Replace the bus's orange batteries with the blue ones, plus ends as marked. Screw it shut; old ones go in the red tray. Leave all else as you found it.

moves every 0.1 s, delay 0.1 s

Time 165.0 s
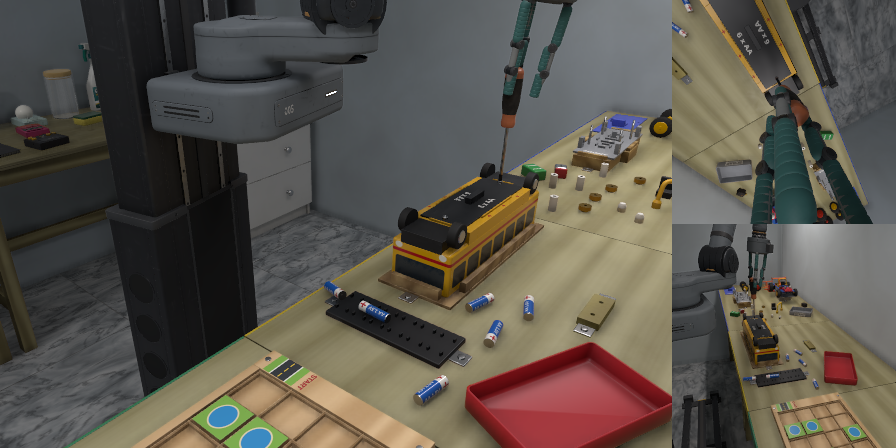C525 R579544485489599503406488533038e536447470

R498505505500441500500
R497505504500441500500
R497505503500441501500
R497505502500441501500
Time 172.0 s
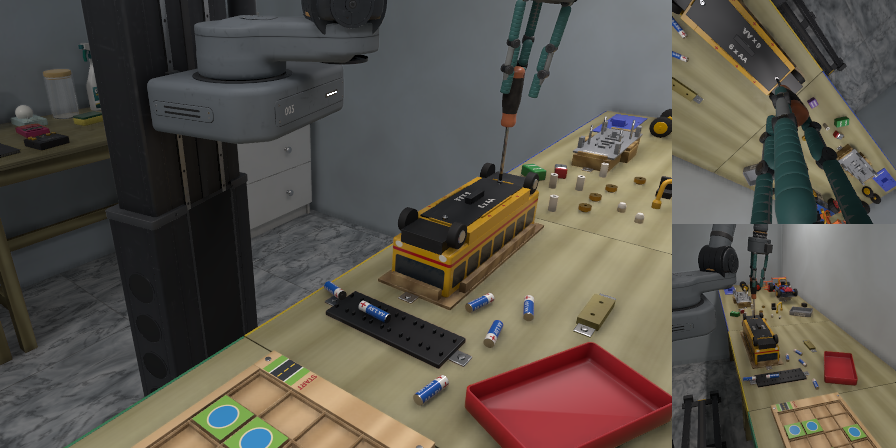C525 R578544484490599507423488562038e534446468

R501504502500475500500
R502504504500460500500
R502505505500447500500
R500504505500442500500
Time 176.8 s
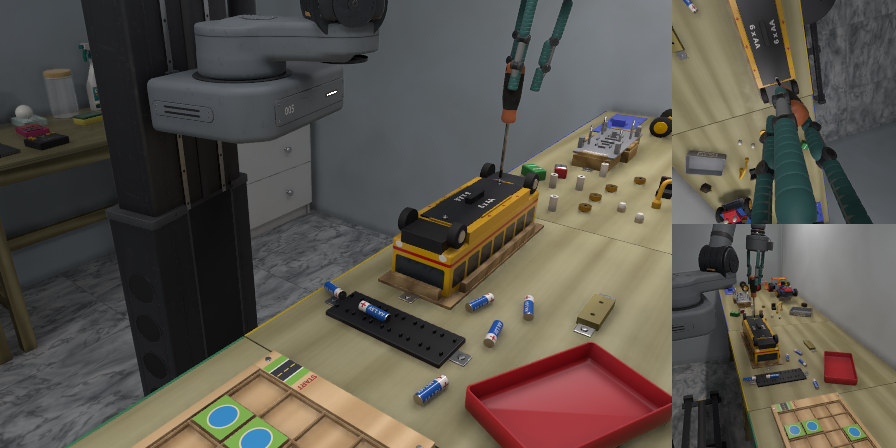C525 R579542485488599503408488536038e535446469

R498499497500533500500
R499500499499518500500
hold
hold
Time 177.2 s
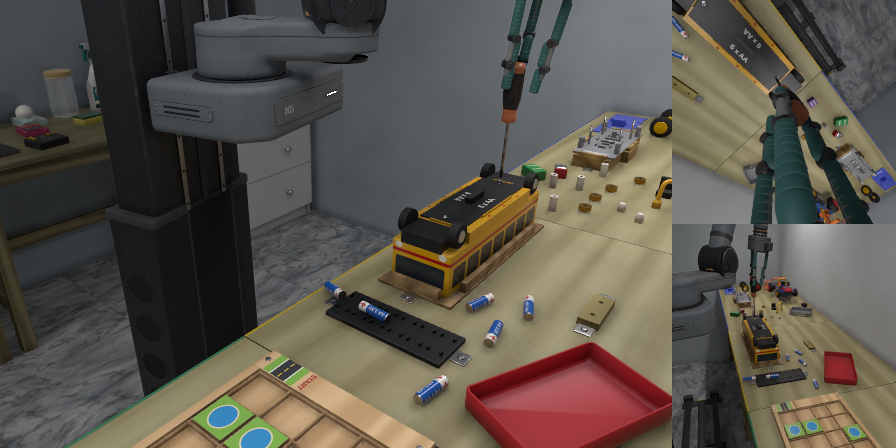C525 R578542484490599507424488563038e534445468

hold
hold
hold
hold
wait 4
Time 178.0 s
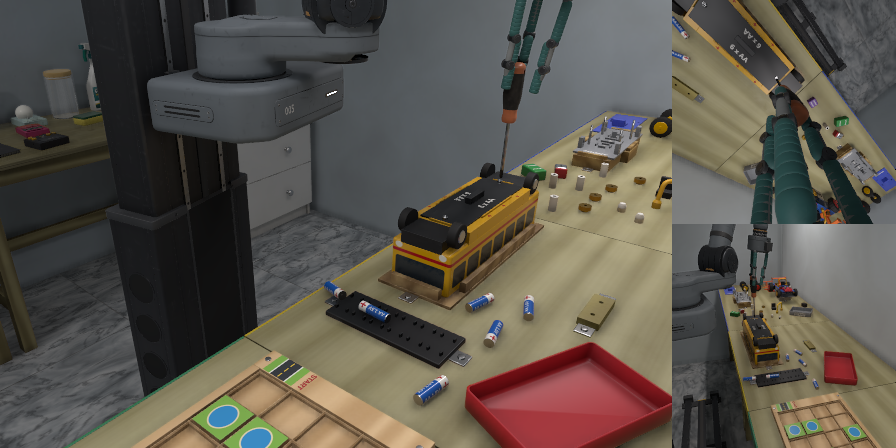C525 R578542484490599506423488563038e534445468

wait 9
R499502501
R499504501
R499506501
R500506500500498500500
R500505501500489500500
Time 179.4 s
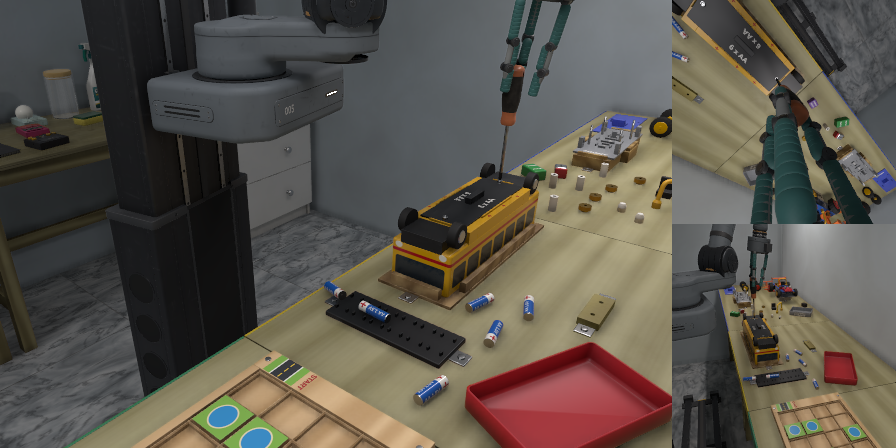C525 R578544485490599506423488563038e534445469

R501504502500476500500
R502504503500461500500
R502504504501450500500
R500504505501445500500
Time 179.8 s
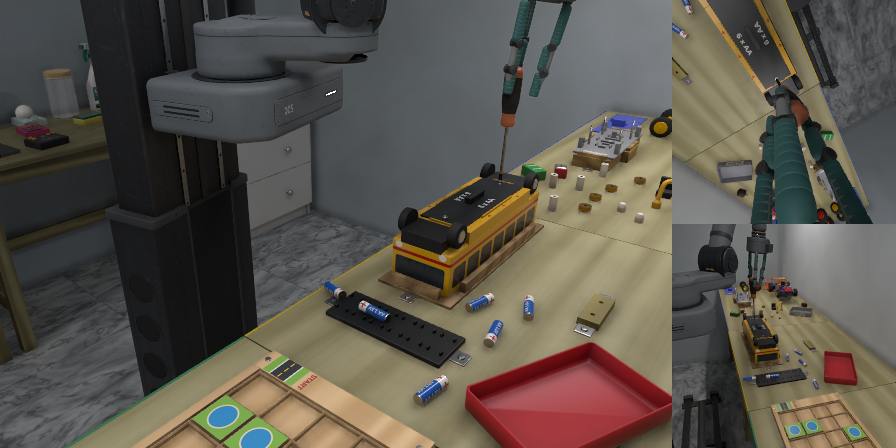C525 R578544485488599503407488534038e536447470

R499504505501443500500
R498504505501443500500
R498504504501443500500
R497504503501443500500
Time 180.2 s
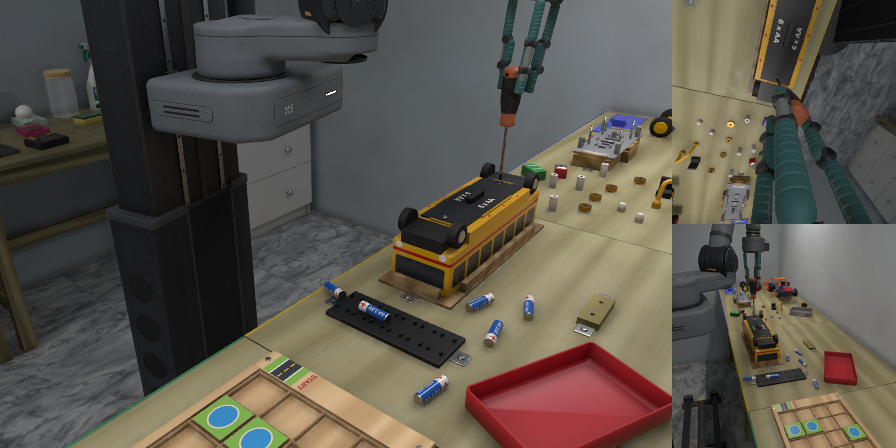C525 R578544488491599492417488446038e535447474

R497504502501444500500
R496505501501444501500
R496505501501443501500
R496504500500443501500
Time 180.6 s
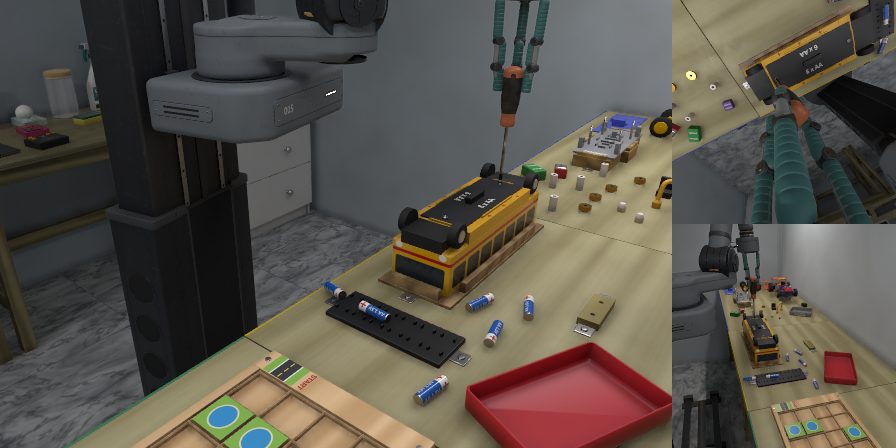C525 R576544489499599488473488404038e531445474

R496504498500444501500
R496504497501443501500
R496504496501443501500
R497505496500444501500
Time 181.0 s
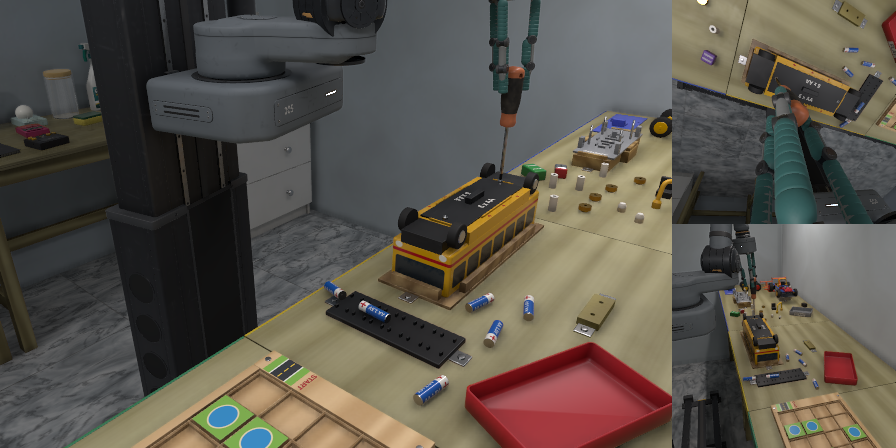C525 R574544488508599490553487416038e524443470

R498505496500444501500
R499505495500444501500
R500505494500443501500
R501505495500443501500
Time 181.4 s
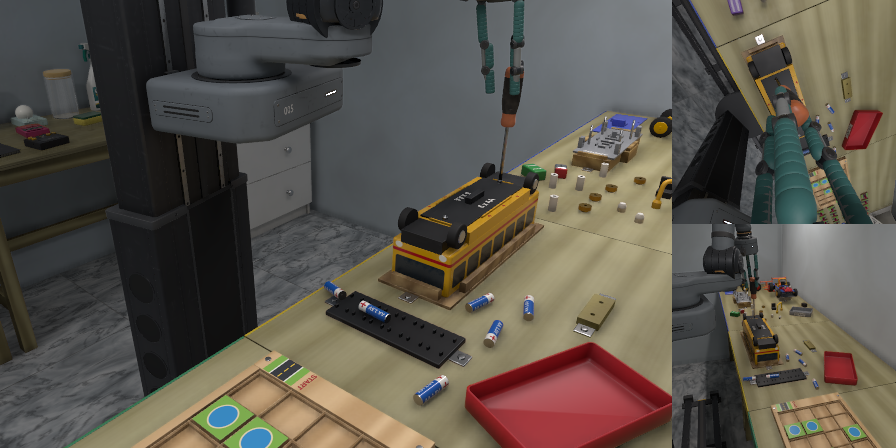C525 R573544486513599501599487492038e519442461

R502505495499445501500
R502505496499455501500
R502505497500467501500
R501505499500482500500
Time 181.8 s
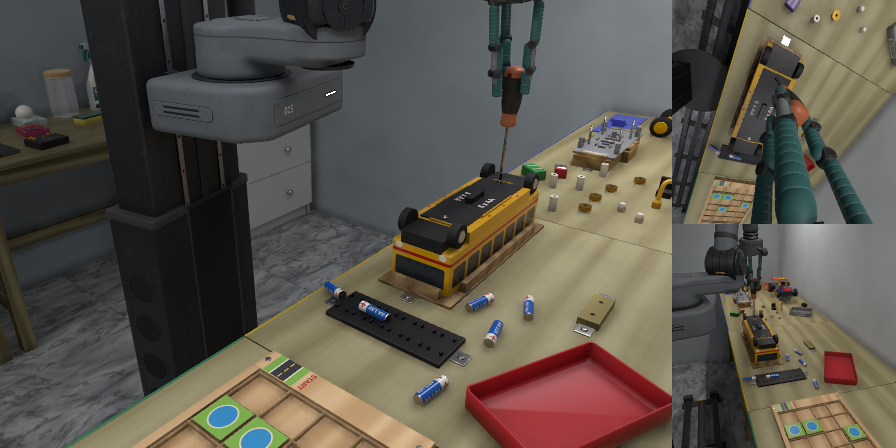C525 R574544485510599508583487555038e520443458

hold
R500505500499499500500
hold
hold
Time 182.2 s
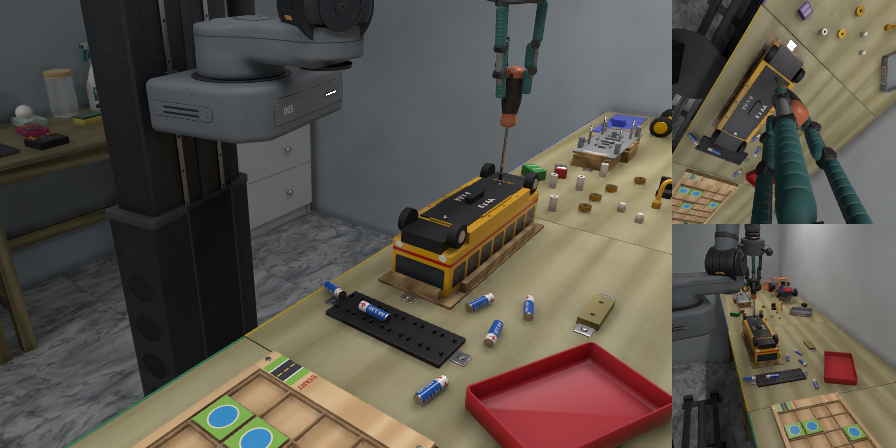C525 R574544484509599509573487567038e521443457

hold
R500503500499498501500
R501502500499496501500
R501498499500492501500
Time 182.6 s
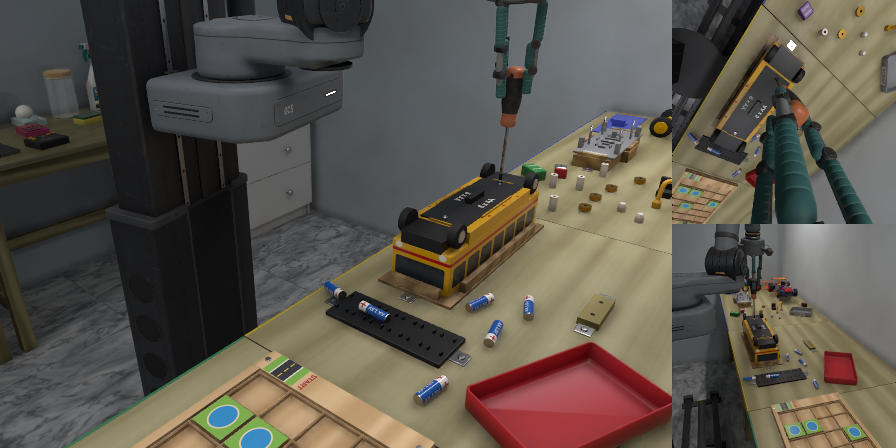C525 R574544484508599509572488569038e521443457

R500494499500491500500
R501491499500495500500
R501490499500502501500
R502491498501516503500
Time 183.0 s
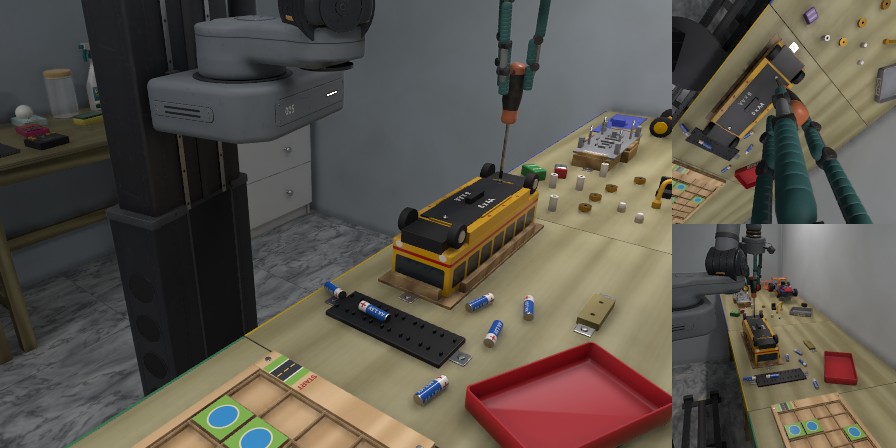C525 R574542484507599510565488575038e521443456

R502493496501531504500
R502494494501543505500
R500496493501550506500
R499497491501553506500
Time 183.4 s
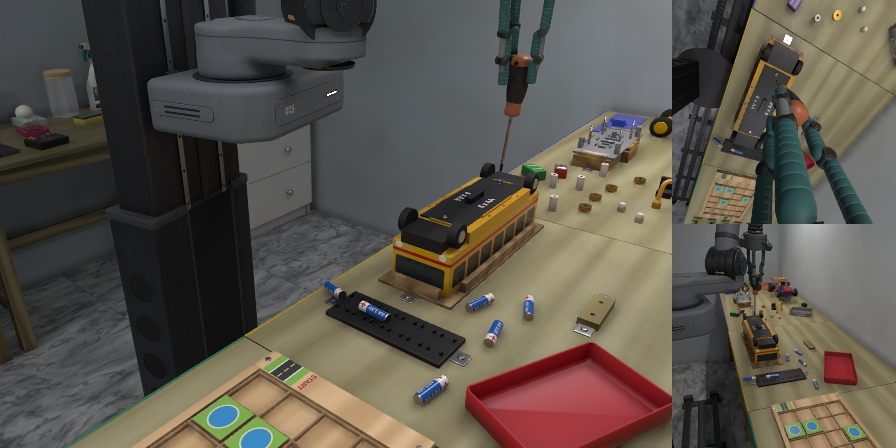C525 R575538482505599509590491542038e521442456

R497498489500555506500
R495497488500555506500
R494498487500555506500
R492498487500554505500
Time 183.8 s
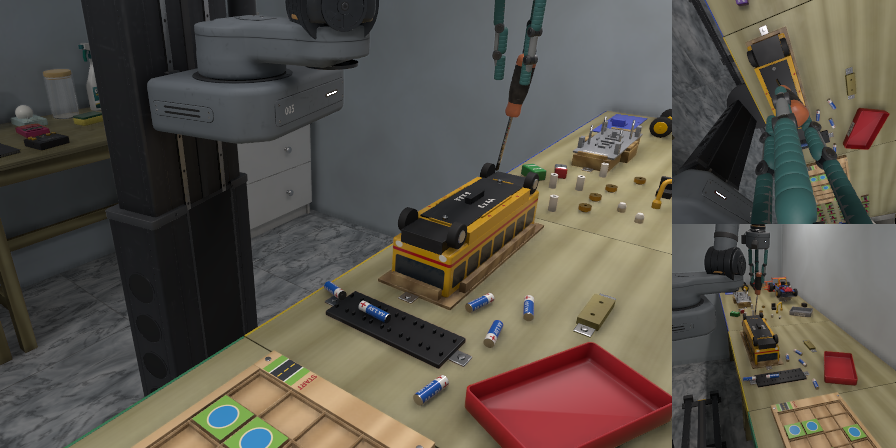C525 R574537477502600507589501454038e520441456

R491499486499554505500
R490499486499554506500
R489498486499555506500
R487499486498555505500
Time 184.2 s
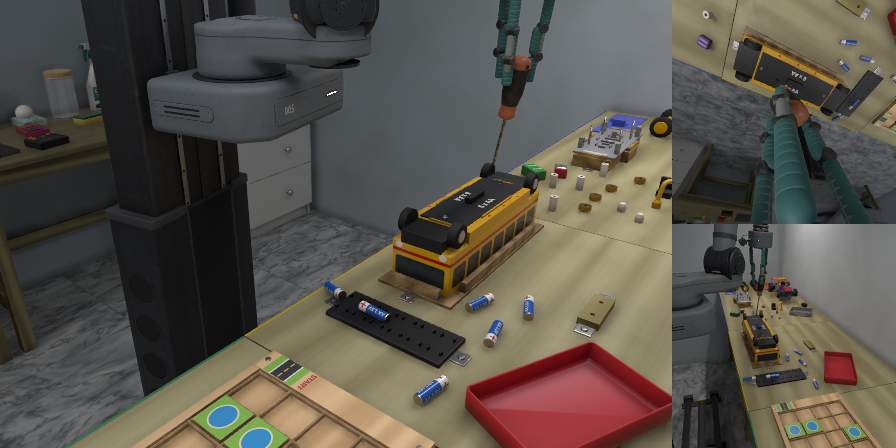C525 R570537471499600507528506404038e517440455

R487499486498554505500
R486499486498554505500
R486499486498554505500
R485499486497554505500
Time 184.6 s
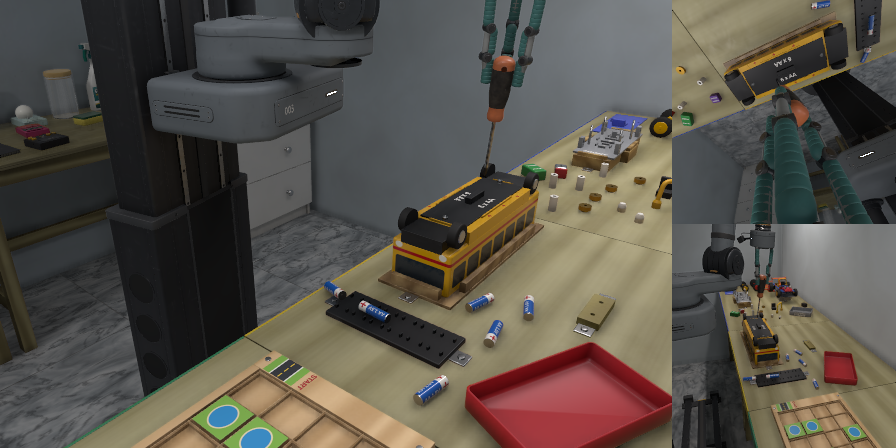C525 R565536466497600506458504409038e513439454

R484500485497554506500
R484500484497555506500
R484501483496554505500e489499498
R483502480496554505500
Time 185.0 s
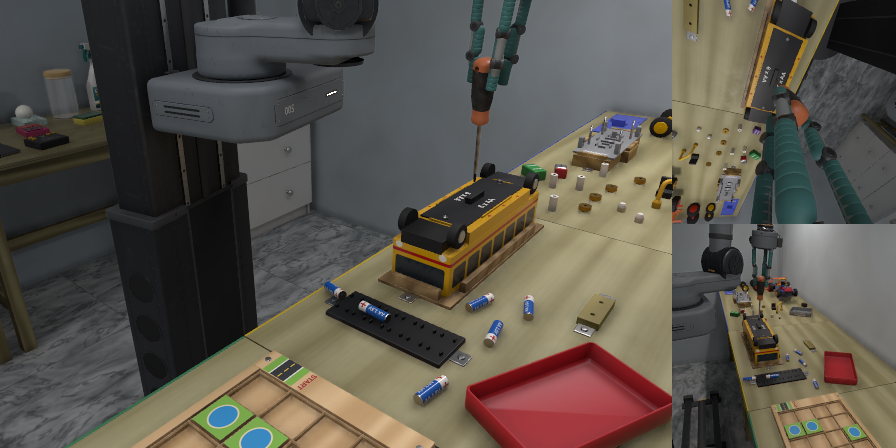C525 R558536459494600507405497468038e509438455

R481503478496553506500
R482506479497549506500
R484508480496541505500
R489507485497529503500
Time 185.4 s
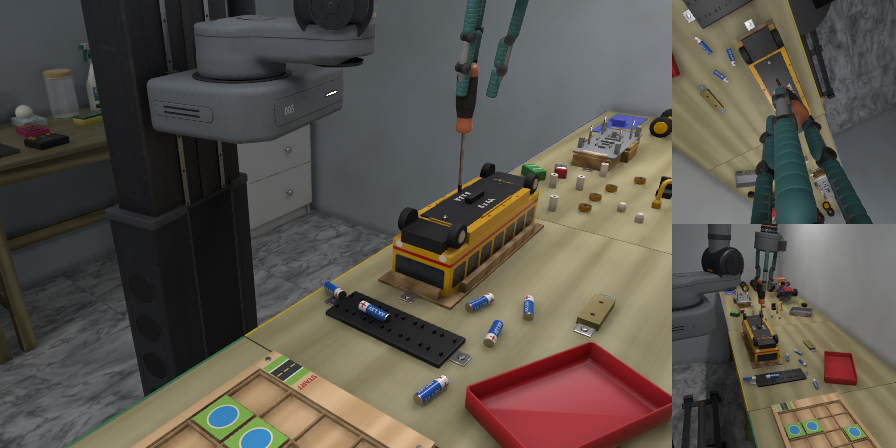C525 R549538449492599508414489550038e504438453

R492505490498518502500
R496503495499509501500
hold
hold
